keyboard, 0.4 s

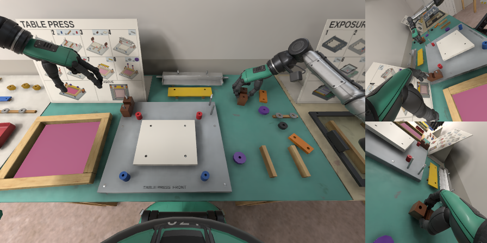R 263 410 428, 0 100 0, -97 0 24, 25, tips 15 28 124, 23 68 125, 6 68 125, -10 42 57, -22 41 51. L -323 284 337, -1 100 0, -97 -1 -26, 89, tips 15 5 124, 24 -99 125, 6 -99 125, -10 -40 66, -21 -39 59. Base. Head 0 46. Camera 440, 0 82 57, 100 0 0

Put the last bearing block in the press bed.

R> a61 r55 s31 q6 x15 middle 0 -1 -1 ring 0 1 -1
